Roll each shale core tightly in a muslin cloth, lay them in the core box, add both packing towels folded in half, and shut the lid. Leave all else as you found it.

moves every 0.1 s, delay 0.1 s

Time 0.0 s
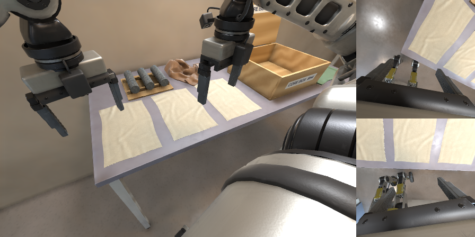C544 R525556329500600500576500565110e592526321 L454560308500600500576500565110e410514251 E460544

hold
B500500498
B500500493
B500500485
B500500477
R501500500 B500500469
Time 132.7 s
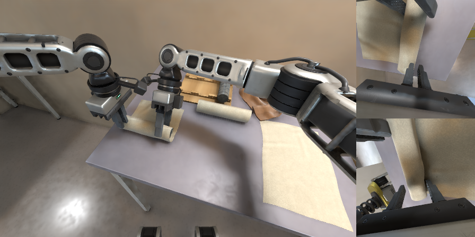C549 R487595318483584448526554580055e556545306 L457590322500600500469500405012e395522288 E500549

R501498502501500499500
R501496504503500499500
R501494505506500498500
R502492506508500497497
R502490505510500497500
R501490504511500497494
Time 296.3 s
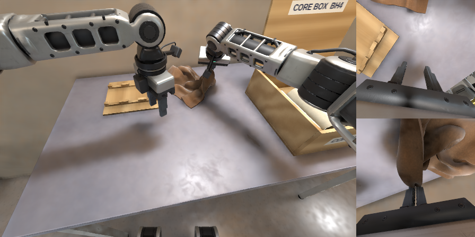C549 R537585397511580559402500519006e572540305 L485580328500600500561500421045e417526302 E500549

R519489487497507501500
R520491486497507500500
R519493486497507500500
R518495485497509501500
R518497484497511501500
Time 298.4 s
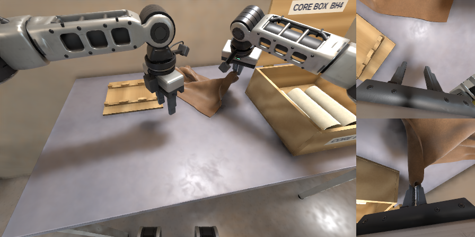C549 R557579378526587542415500553006e588538300 L493581331503600503562500422045e423527304 E500549

L532507513504498495500e523502505
L531507513504498495497
L529507512505499495500
L526508511505499494500
L524509511505498494500
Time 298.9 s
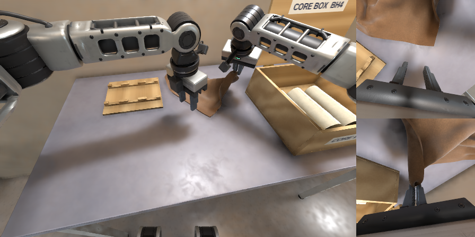C549 R557579378526587542415500553006e588538300 L511584338513599511565500424041e437530307 E500549

L522509511504498495500
L520510509503499496500
L518510509
L516511508502500498500
L514512507502500498500
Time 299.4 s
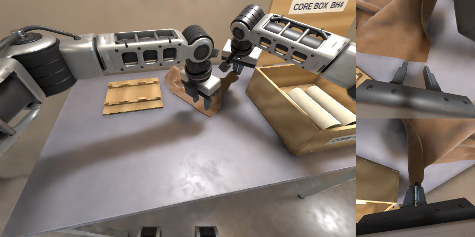C549 R557579378526587542415500553006e588538300 L521589343519597516567499425041e444533307 E500549

L512511506502500498500
L509510505
L506508504501500499500
L504506503
hold
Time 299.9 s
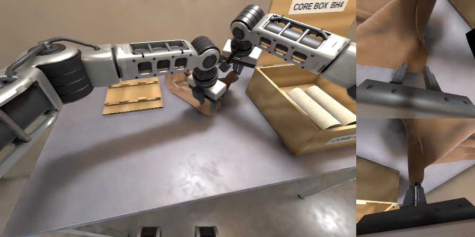C549 R557579378526587542415500553006e588538300 L527595346522596519567499425041e449537307 E500549

L501501500
hold
hold
L500501500
L500503500
L500504500501500500500
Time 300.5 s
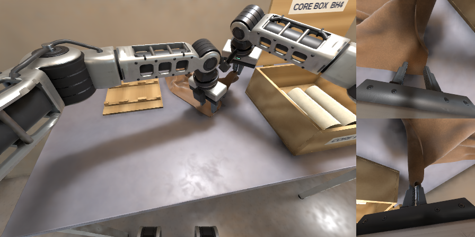C549 R557579378526587542415500553006e588538300 L528596346522596519567499425041e450538307 E500549

L500504500
L500504500
L500505501500499500500
L500504500
L500503500
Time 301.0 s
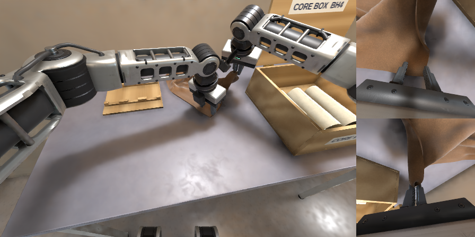C549 R557579378526587542415500553006e588538300 L528599346522596520567500426041e450539307 E500549

L500502500500500500497
L500501500500500500496
hold
L500501500500500500503
hold
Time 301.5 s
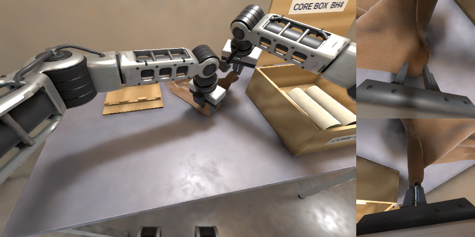C549 R557579378526587542415500553006e588538300 L528599347522595520567500426040e450539307 E500549

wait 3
L500502500
hold
L500502500
hold
L500503500500500500495
L500503501
L499502502500500500494
R500501501500501500500 L499503502
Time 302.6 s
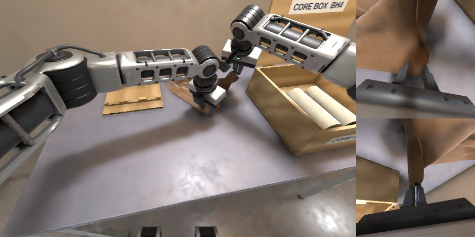C549 R557579378526587542415500553006e588538300 L528599347522595520567500426035e450540307 E500549

L498503502500500500495
R500500500
L498503502499500500495
L498503502
L498503502500500500495
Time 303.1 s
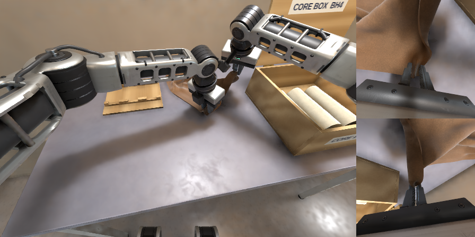C549 R557579378527587542416500554006e588538300 L527599348522595520567500426020e449540307 E500549

L498503503
L498503503500500501495
L498504503
L498503502500500500497
L497503502
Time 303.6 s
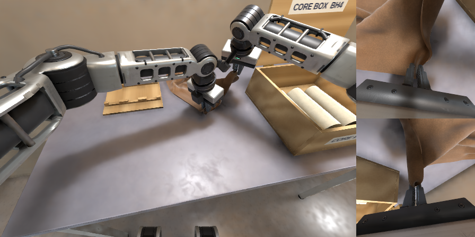C549 R557579378527587542416500554006e588538300 L527599348522595520567500426010e450540307 E500549

L497504502
L498504503
L498503503
L498504502
hold
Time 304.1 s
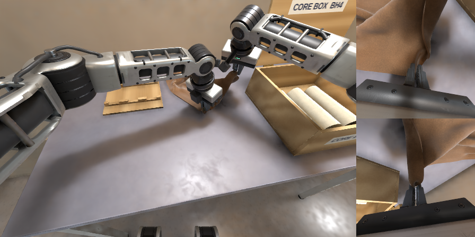C549 R557579378527587542416500554006e588538300 L526599349523595520567500426006e449540307 E500549

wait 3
R500500500 L498502501
R499499499499501500500 L498499501
R499497498499503501500 L498496500499499501500
R498495497499503501500 L497492499
R498494495498503501500 L497488499499500501500
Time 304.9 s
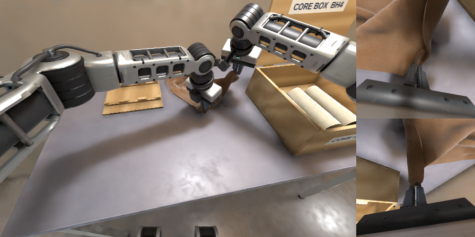C549 R557578378527587541417500555006e588538300 L525598349522596520567500426006e449539307 E500549

R497492494498504501500e499491501 L496485499499501502500
R498491494498505502500e499491501 L495484499
R499490493499505504500e502497499 L494483498500501503500
R498489493501505508500e508499496 L492481498502503505500
R498489492502505512500 L492481498505505507500
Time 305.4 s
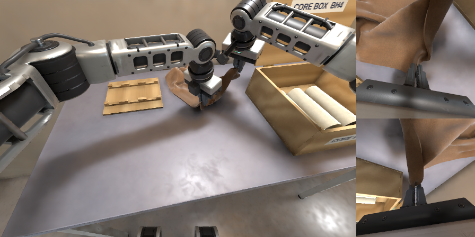C549 R555574374526589537421498561006e588535300 L523591348519596518567501425006e447535307 E500549

R497487491503505514500 L489480498506506508500
R498486489503505514500 L488478498505506509500
R498484489503506514500 L487476498505506508500
R498483489503506514500 L487475498505506508500
R497482489503505514500 L485474498505506508500
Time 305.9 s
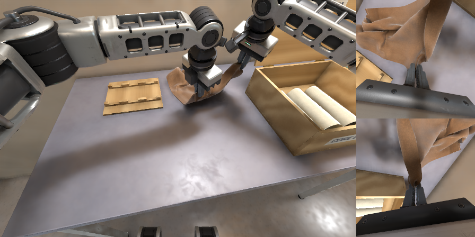C549 R554566369506591540432474569006e598536294 L516578347506596527556519419006e444524307 E500549

R498481490503505514500 L486473498506506508500
R498479491504506513500 L487472499507506509500e495477496
R497477492505507512500 L487470500508506509500e496475495
R497474492506507511500 L487466500509505509500
R497470493507508511500 L486463500510505509500
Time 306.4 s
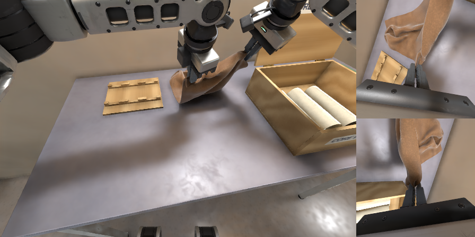C549 R553556364491588547446456572005e603535290 L509564346496593538543536417006e442515305 E500549

R497468493507508511500 L486461500510505508500
R496467493507508510500 L487460500511505508500
R496465494507508510500 L488459501511505509500
R497464495507508510500e504489496 L489458501511505509500e496474489
R498464496507508509500 L490458501510505508500e495475488
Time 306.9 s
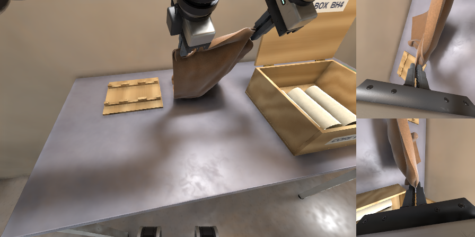C549 R551536360482577561470437571005e608531286 L502540347486581558527559424006e438499300 E500549

R498464497508507507500 L492459500510504506500e496478489
R498464498508505504500 L493459501509503504500e496481489
R498463498508503503500 L494460501508502503500
R499463498507502502500 L494460500508501502500
R499462498507502502500 L495459500509501502500
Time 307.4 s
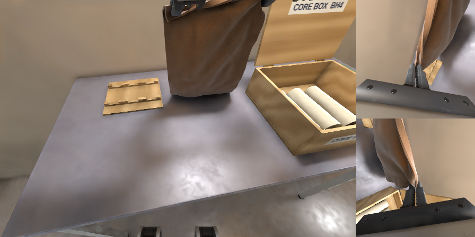C549 R550517358481566573483425564005e607525287 L498518347484568571516573434006e436489294 E500549

R499461498508503502500 L495459501509501502500
R500461499508503502500 L495459501508502502500
R500461499508503502500 L496459500508502502500e499484487
R499460499508503501500 L496460500508501502500e500484487
R500463499507502501500 L497463501508501502500e501487489
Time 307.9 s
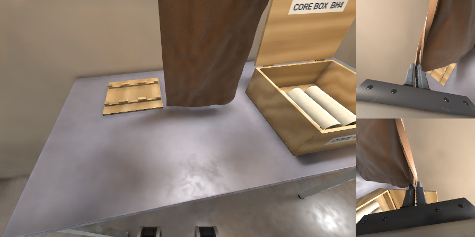C549 R549496357482555582489416553005e603516289 L496496347484556582512583446006e436481288 E500549

R500468500506502501500 L498468501507501502500
R501476501505502501500 L499476501505500502500
R501483501503501501500 L499483500504500501500
R501492501 L500491500
hold
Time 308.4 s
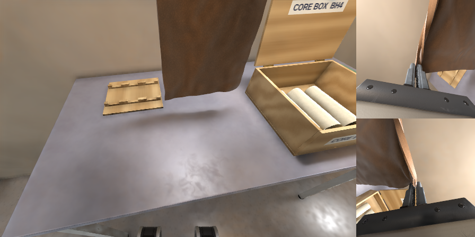C549 R549483357484548586491412547005e600511290 L495483347484547587509588454006e436478285 E500549

hold
hold
hold
hold
hold
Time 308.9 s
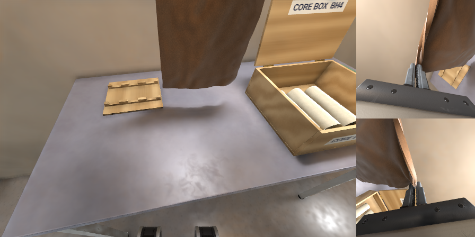C549 R549482357484547587491412547005e600511290 L495482347484547587509589454006e437478285 E500549

hold
hold
hold
hold
hold
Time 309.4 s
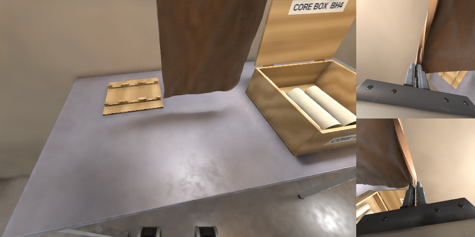C549 R549482357484547587491412547005e600511290 L495482347484546587509589454006e437478285 E500549

hold
hold
hold
hold
hold
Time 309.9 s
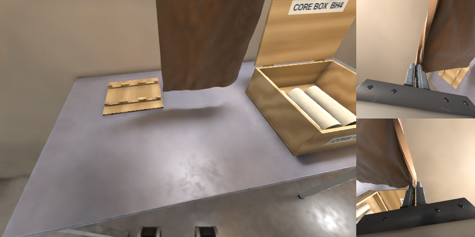C549 R549482357484547587491412547005e600511290 L495482347484546587509589454006e437478285 E500549

hold
hold
hold
hold
hold
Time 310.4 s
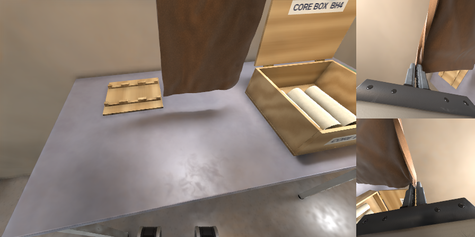C549 R549482357484547587491412547005e600511290 L495482347484546587509589454006e437478285 E500549

hold
hold
hold
hold
hold
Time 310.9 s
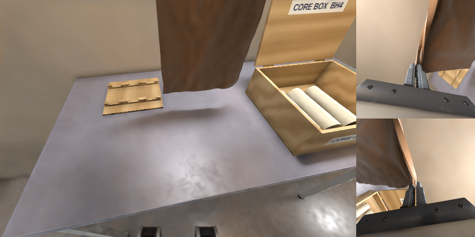C549 R549482357484547587491412547005e600511290 L495482347484546587509589454006e437478285 E500549

hold
hold
hold
hold
hold
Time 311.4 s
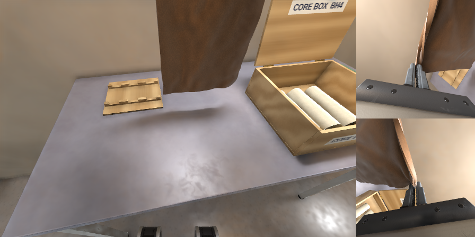C549 R549482357484547587491412547005e600511290 L495482347484546587509589454006e437478285 E500549

hold
hold
hold
hold
hold
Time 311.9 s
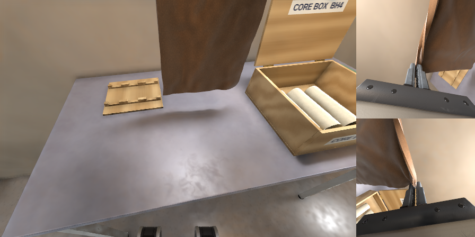C549 R549482357484547587491412547005e600511290 L495482347484546587509589454006e437478285 E500549

hold
hold
hold
hold
hold
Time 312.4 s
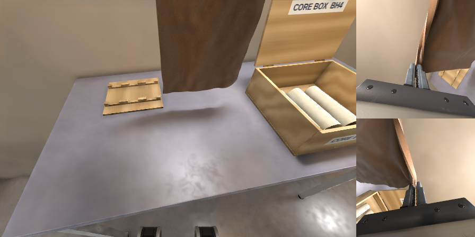C549 R549482357484547587491412547005e600511290 L495482347484546587509589454006e437478285 E500549

hold
hold
hold
hold
hold
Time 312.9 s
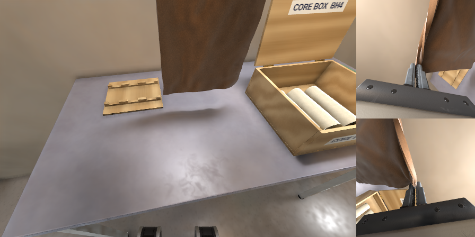C549 R549482357484547587491412547005e600511290 L495482347484546587509589454006e437478285 E500549

hold
hold
hold
R501500504 L500501505
R502501509501501500500 L501502510
R502502516 L502503516
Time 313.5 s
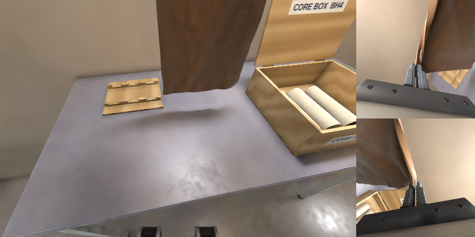C549 R549482358484547587492412547005e599511290 L495482348484546587509589454006e437478285 E500549

R502503521 L502503520
R502503524 L502504524
R502504526 L502505527
R501505527 L502506528
R500506526 L501506528500500501500
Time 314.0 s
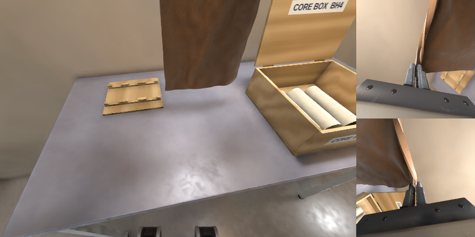C549 R550483370484547587492412546005e595512293 L497483360484547587509588454006e442482289 E500549

R498506526 L499507527
R497506525 L498507526e509506505
R497507525 L497509526
R496508524 L496509525500500500500
R495510524 L496512525
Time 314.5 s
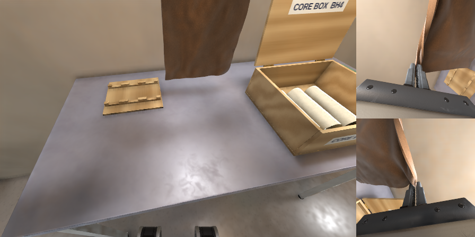C549 R548486384484547587492412546005e588512297 L496486374484547587508588454006e446486292 E500549

R496512523 L496513524
R496512521 L496513521
R497511518 L496511518
R498508513 L497508514
R499505509 L499506509
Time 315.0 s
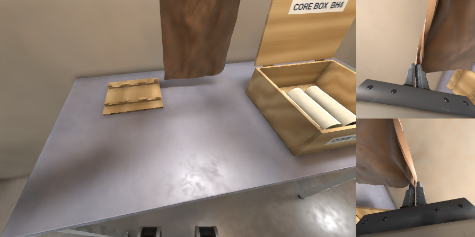C549 R546492395484547587492412546005e583513300 L493492385484547587508588454006e449490295 E500549

R499502504 L499503504
R500501501
R500500500
hold
hold
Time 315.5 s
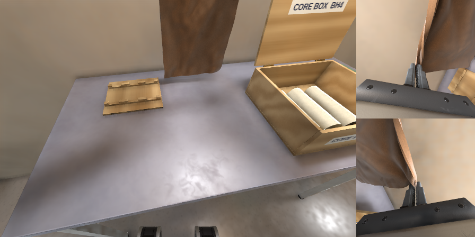C549 R546494397484547587492412546005e582514301 L493494387484547587508588454006e449492296 E500549

hold
hold
hold
hold
hold
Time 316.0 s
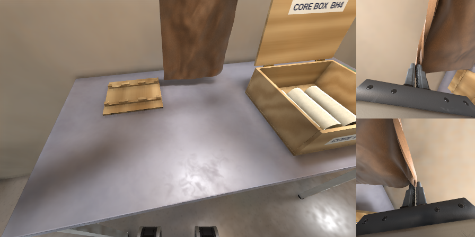C549 R546494397484547587492412546005e582514301 L493494387484547587508588454006e449492296 E500549

hold
hold
hold
hold
R500502500 L500502500
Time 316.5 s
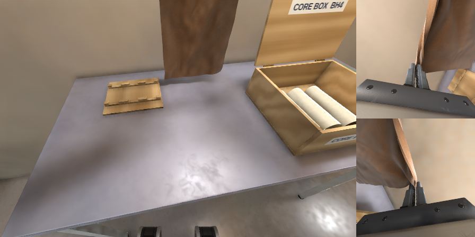C549 R546494397484547587492412546005e582514301 L493494387484547587508588454006e449492296 E500549

R501505499 L500505499499500500500
R501508498499500500500 L500509498
R501511496 L501511497499500500500
R501514494499500499500e511507497 L501514494499499500500
R502516492498500499500e512508496 L501516492498499499500
